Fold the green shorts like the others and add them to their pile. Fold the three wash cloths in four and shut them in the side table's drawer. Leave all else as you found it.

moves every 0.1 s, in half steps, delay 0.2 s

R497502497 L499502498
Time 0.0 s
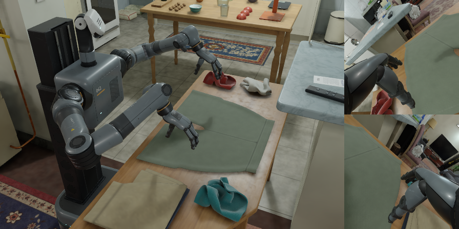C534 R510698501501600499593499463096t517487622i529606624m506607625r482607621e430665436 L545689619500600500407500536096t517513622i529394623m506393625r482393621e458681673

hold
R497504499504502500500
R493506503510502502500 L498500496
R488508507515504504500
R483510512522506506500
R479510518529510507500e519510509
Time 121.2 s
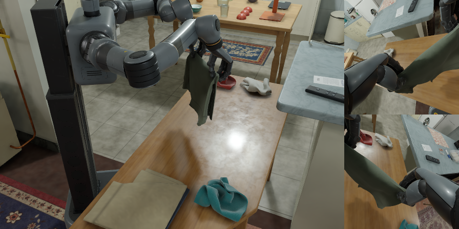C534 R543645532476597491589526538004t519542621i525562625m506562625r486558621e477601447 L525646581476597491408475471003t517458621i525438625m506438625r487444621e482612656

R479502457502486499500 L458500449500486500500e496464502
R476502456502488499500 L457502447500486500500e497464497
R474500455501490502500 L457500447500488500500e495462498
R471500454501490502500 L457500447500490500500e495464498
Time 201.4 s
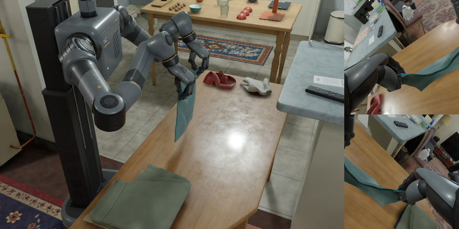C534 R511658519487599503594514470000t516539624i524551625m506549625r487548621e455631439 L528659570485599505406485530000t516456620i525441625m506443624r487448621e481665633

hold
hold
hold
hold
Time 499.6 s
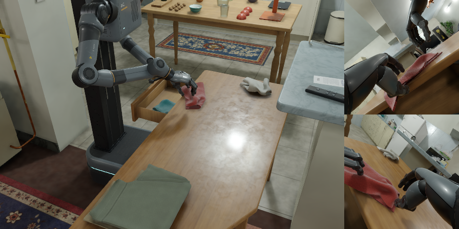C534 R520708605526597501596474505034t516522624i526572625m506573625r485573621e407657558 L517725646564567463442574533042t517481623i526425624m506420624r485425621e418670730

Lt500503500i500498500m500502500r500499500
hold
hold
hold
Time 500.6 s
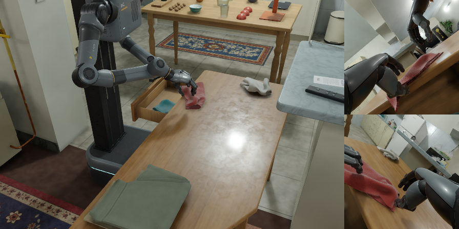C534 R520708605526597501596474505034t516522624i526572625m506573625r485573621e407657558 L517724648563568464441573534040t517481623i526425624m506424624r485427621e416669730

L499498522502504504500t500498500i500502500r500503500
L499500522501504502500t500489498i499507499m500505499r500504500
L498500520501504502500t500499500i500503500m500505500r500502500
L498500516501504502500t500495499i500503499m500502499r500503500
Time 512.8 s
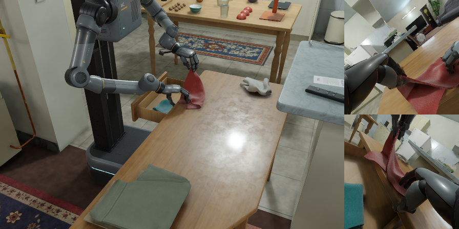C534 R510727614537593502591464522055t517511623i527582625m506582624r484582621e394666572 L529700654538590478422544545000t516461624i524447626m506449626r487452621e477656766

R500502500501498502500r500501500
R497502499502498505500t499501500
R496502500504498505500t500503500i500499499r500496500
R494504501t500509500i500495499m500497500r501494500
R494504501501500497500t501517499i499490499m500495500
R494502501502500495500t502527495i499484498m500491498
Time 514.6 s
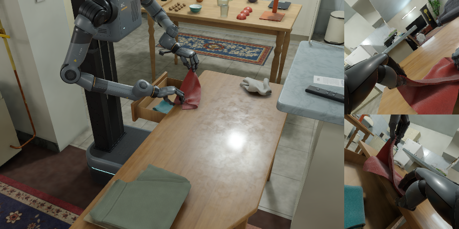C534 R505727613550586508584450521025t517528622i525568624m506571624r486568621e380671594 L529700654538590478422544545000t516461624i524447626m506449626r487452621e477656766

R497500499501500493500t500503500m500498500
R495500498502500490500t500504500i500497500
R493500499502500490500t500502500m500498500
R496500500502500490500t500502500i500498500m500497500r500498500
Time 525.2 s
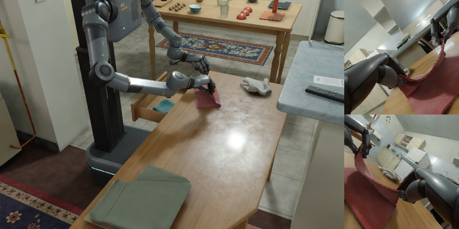C534 R546706605548585522578448535000t516545622i524556626m506551624r487547621e425656557 L546708660558577474430563532000t516460624i524447626m506449626r487452621e469662762

R477526501 L479526503503502507500
R481526502 L482524504503502507500
R486526502 L486522502503502507500
R488524503 L488522503502502505500
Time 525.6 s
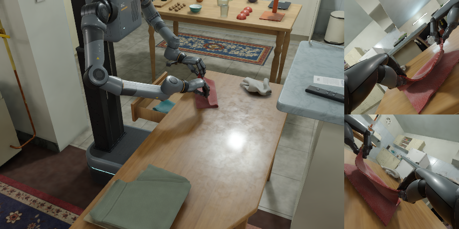C534 R539711605549584522577446535000t516545622i524556626m506551624r487547621e416662563 L540713660553581475427558536000t516460624i524447626m506449626r487452621e468661764

R492520501 L493518503502502504500
R496514500 L495512502502502504500
R498508501 L498506501
hold
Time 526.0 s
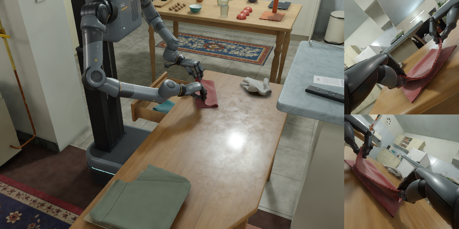C534 R537716605549584522577446535000t516545622i524556626m506551624r487547621e414664565 L537717660549583475426555538000t516460624i524447626m506449626r487452621e469661764

L501502502
hold
L501502502
R502506499499500503500 L501506502502500504500
R503512497498498505500 L503512501502502505500
R505516496497498508500 L503516503503502507500
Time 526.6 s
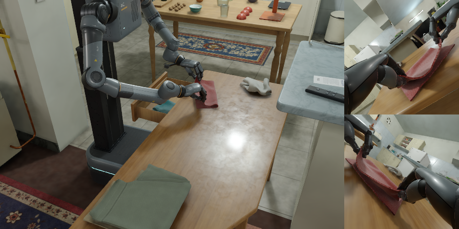C534 R537716605549584522577446535000t516545622i524556626m506551624r487547621e414664566 L537718660549584475425554538000t516460624i524447626m506449626r487452621e469661764

R504518494497498508500 L503518503503502507500
R504516494497498508500 L501516502503502507500
R504512494496498506500i499488496 L501514502503502507500t506464482i498521490
R505506498t502505498i499493497m500501499r500504501 L504506500t504475489i499514494m500506496r500496500
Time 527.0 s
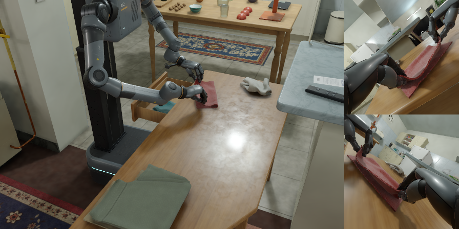C534 R537719604545587521579450536000t516545622i524556626m506551624r487547621e417662563 L538721660544587477423550540000t516460624i524447626m506449626r487452621e472661763

R507500501497500503500t502498500i500497498m500503500r499507500 L506500499t502489496i500506497m500502498r500495500
R506498504498500505500t501487501i501506499m500508500r499514500 L504498500500502500500t501504499i501494499m500493499r499494499
R505496502t501492502i500500499m500505501r499506500 L503498501t501500499i500500499m500498499r500496500
R501498502499498503500t501487501i500504499m500510501r499508500 L499498503t501506499i500495499m500493499r499492500
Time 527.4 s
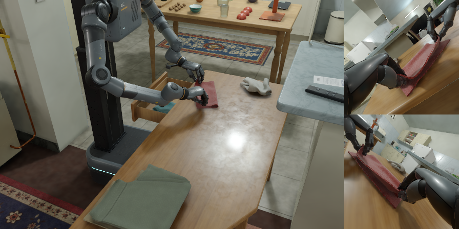C534 R538721603542589520580454538000t516545622i524557626m506552623r487550621e421660561 L538722660541588478422547541000t516460624i524446626m506448625r487450621e474660763

R497498499497498503500t501494501i500502500r500503500 L496498506500502500500t501504500i500497500m500497500r500495501
R494498496t500491500i501509499m500513501r499508500 L490498511t501510500i501491499m500492500r499491500
R489500494499500503500t500494500i501509499m500512501r499507500 L484500514500502500500t500510500i501491500m500491500r499491500
R486500493500500504500i501508499m500507500 L480500515t500507500r499492500
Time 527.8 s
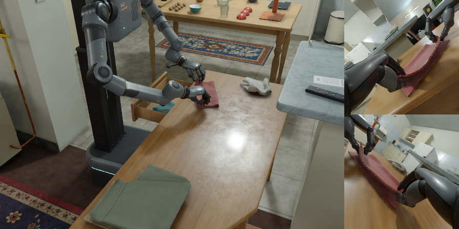C534 R538720603539590519581456539012t517532624i525561625m506561624r486560621e423657558 L538722660541588477423547543006t517464623i525442624m506442624r486442621e475659764

R486498493500498504500i500503500m500499500 L480500513
R486496493499498503500i500498501 L482496514
R486492493 L484492514500502500500
R489484496 L488486512
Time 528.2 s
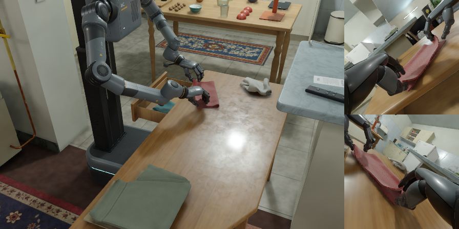C534 R536720601537591519582458540027t517527624i526570624m506571625r486567621e422654556 L534721663541588477423547543023t517473623i525433624m506433624r486434621e472657766

R491478495 L487480510e491490510
R494470496 L491470508e494488511
R494462496 L492462508
R497454499 L494456507
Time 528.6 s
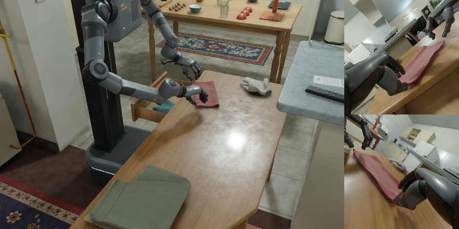C534 R533716599537591519582459540025t517526624i525567625m506568625r486567621e420649552 L530717665541588476423547544024t517473623i525433624m506433624r486433621e470654770

R500454500 L495454504
R500472500 L499472503
L501492502
hold
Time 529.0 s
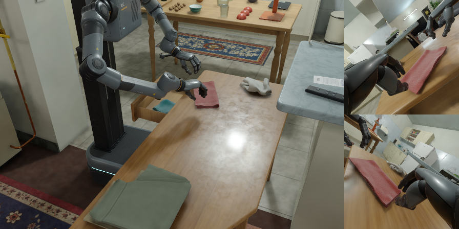C534 R532708599537591519582459540025t517526624i525567625m506568625r486567621e420643548 L529709666541588476423547544024t517473623i525433624m506433624r486433621e472650773

hold
hold
L503498497497500499500
L511490486493504494500
L520480471486510489500
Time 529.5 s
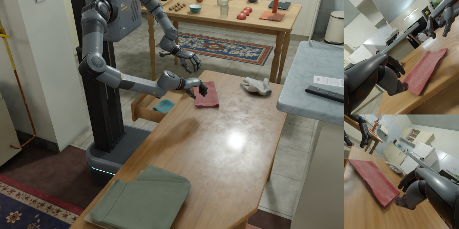C534 R532706599537591519582459540025t517526624i525567625m506568625r486567621e420642547 L529707666541588476424547544024t517473623i525433624m506433624r486433621e472649773

L527468458480514485500
L531458445474520481500
L530450434471526478500e513524475
L523446429470534476500e516526471
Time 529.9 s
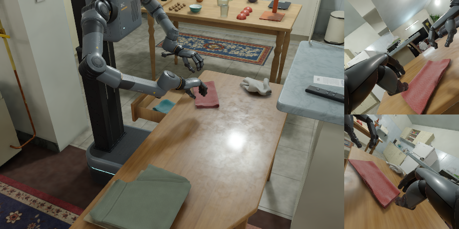C534 R532706599537591519582459540025t517526624i525567625m506568625r486567621e420642547 L535700656547579460434561544024t517473623i525433624m506433624r486433621e473653770

L515444424472542475500e519528468
L501450423479548477500e519530463
L491462425487554480500e521532458
L483478431497556484500e523530453
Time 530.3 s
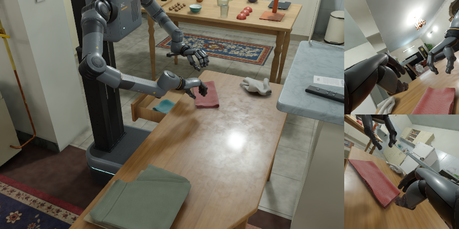C534 R532706599537591519582459540025t517526624i525567625m506568625r486567621e420642547 L538689641544562436456578545024t517473623i525433624m506433624r486433621e476656766

L479498442510556487500e526528449
L480518454520554491500e528526449
L486536469533548496500e531522447
L497548484543538499500e532516449
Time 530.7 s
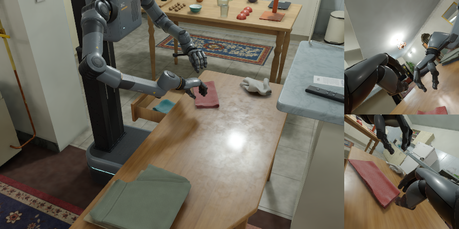C534 R532706599537591519582459540025t517526624i525567625m506568625r486567621e420642547 L534686625521560423487580559024t517473623i525433624m506433624r486433621e481663756

L507556497552530499500e530514448
L517558510555520502500e525512448
L529554520556508504500e523510448
L534546527555500502500e520508452
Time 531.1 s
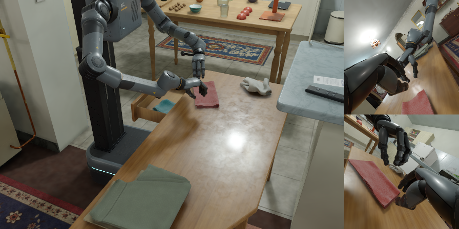C534 R532706599537591519582459540025t517526624i525567625m506568625r486567621e420642547 L533697623502583444506556583024t517473623i525433624m506433624r486433621e487667745

L533534531551496502500e518506455
L531524532544492500500e514504461
L528518529537490499500e512504468
L523512523530490500500e510502474
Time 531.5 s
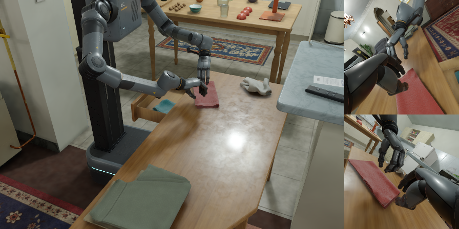C534 R532706599537591519582459540025t517526624i525567625m506568625r486567621e420642547 L540707631499599483504517599024t517473623i525433624m506433624r486433621e492669734

L516508517522492499500e508500479
L509502511511496500500e503500488
Le502500495
hold
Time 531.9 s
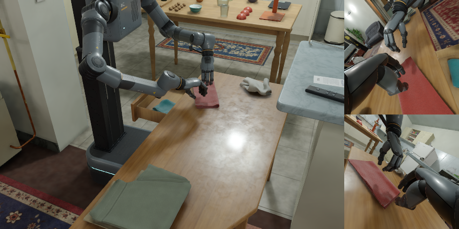C534 R532706598537591519582459540025t517526624i525567625m506568625r486567621e420642547 L544709635500600499498501600024t517473623i525433624m506433624r486433621e493669730

hold
hold
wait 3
R493500510500502500500t500497500i500503500m500503500r500504500 L498502501t500504500i500496500m500496500r500496500
R485500515500504500500t500493500i501507500m500507500r499507500 L498506501t500510500i501491500m500491500r499490500
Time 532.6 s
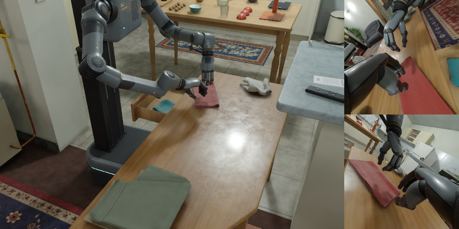C534 R532706599537591519582459540025t517526624i525567625m506568625r486567621e420642547 L544709635500600500498500600024t517473623i525433624m506433624r486433621e493669730

R478500520499506498500m500506500 L500508500t500515500i501486500m500486500r499485500
R474502526498508496500 L501510502t500518500i502483500m500483500r499484500
R471504533501508497500e464522513 L501512502t500519500i502482500m500482500r498482500
R468506536501510497500e463524516 L501512502502498499500t500518500i502482500m500482500r498482500
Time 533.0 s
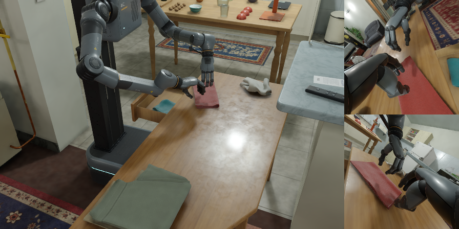C534 R529706602538591517583458537037t517520624i526573625m506573625r485574621e417643548 L544710635500600500498500600045t517484623i526422625m506422624r485422621e493669730

R466506537501510497500e460528519 L500512500t500513500
R467506539500510496500e458530525 L498512501
R469506538500510496500e459530527 L498514501
R470508537501510497500 L501514502
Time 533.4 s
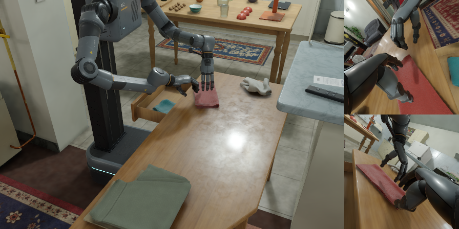C534 R522707609541590515584456531038t517520624i526574625m506574625r485574621e410648551 L544713635500600501497499600085t517504624i528402625m506402624r483402621e493669730

R471508539500508496500 L501514502
R473508538498510496500 L501512502
R474508540494512496500 L500512500
R475508542491512495500 L500512500
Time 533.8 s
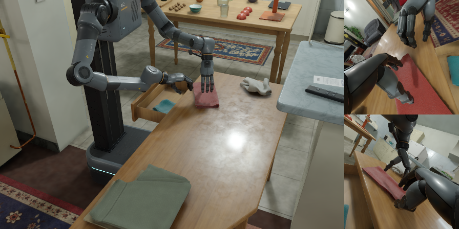C534 R515709616545588512585453525038t517519624i526574625m506574625r485574621e402655557 L544715635500600501497499600088t517506624i528402625m506401624r483401621e492670729

R475510542491512495500 L500512500
R475512544491512495500 L501512502
R476514545491512495500 L501512502
R476514545492512497500e482524543 L500514500
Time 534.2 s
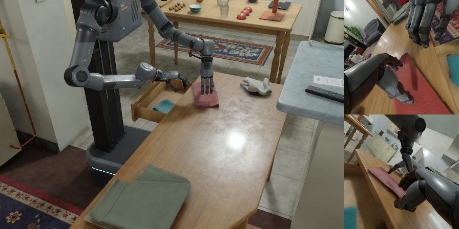C534 R509711625549587502585451519038t517519624i526574625m506574625r485574621e395663568 L543718635500600501497499600088t517506624i528402625m506401624r483401621e492670729

R477516543492512497500 L500514500
R480516544493510494500 L500512500
R483514540493510494500 L501512502
R484514538494510496500 L501510502
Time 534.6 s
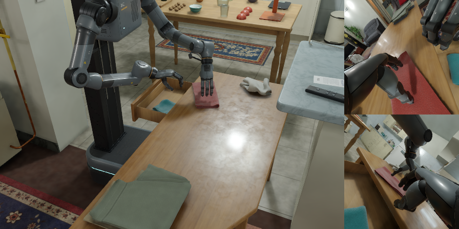C534 R504714633551586493585450515038t517519624i526574625m506574625r485574621e392668576 L543720635500600501498499600088t517506624i528402625m506401624r483401621e491670728

R488512532495508498500 L500508500
R491510524495506498500 L500506500
R495506513
hold
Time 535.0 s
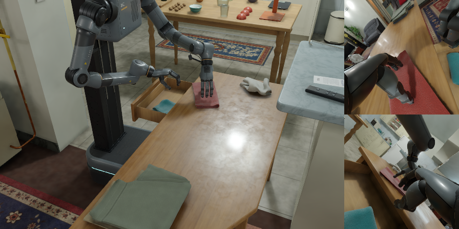C534 R501716640553584486585448511038t517519624i526574625m506574625r485574621e390672585 L543722634500600501497499600088t517506624i528402625m506401624r483401621e491671728

hold
L501502502
L501504502
hold
L499504503
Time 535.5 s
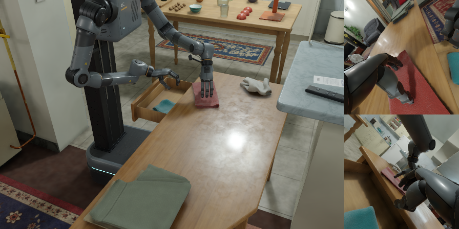C534 R501717641553583485585448511038t517519624i526574625m506574625r485574621e390672587 L543723634500600501497499600088t517506624i528402625m506401624r483401621e491671728

L501504502
L501504502
L501504502
L501506502
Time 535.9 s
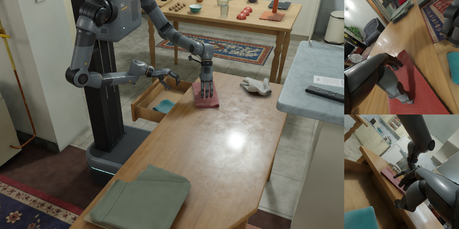C534 R501717641553583485585448511038t517519624i526574625m506574625r485574621e390672587 L543723634500600501497499600088t517506624i528402625m506401624r483401621e491671728

R501502502
L500502500
hold
hold
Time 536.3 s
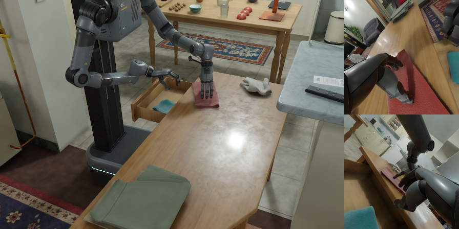C534 R501717641553583485585448511038t517519624i526574625m506574625r485574621e390672587 L543724634500600501498499600088t517506624i528402625m506401624r483401621e491671728

hold
L501502502
hold
L501504502
L501504502
L501504502
L501506502
